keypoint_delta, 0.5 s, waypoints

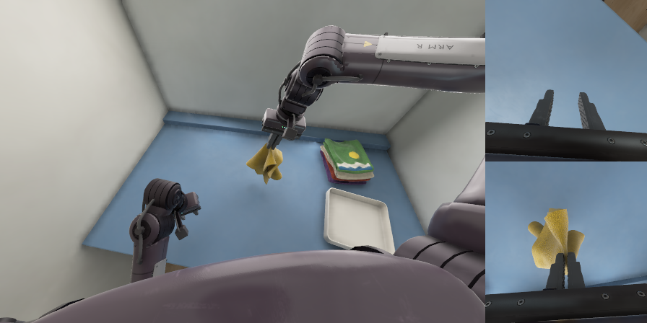R 95 396 361, -19 98 7, -98 -20 9, 4. L -188 566 189, 1 99 10, -94 5 -35, 36. Base. Camera 689, 0 80 59, 100 0 0

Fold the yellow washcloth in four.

R452492534504501512496499512 L500500500500501499500500499 B500500500
